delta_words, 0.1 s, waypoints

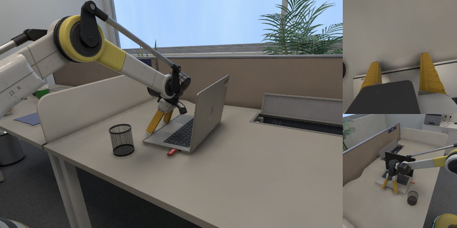R -95 400 925, -43 87 26, 52 0 86, 111. Camera 407, -3 34 94, 100 8 0

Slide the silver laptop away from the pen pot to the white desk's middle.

R right 68 down 1 near 26 cw 4 open 1
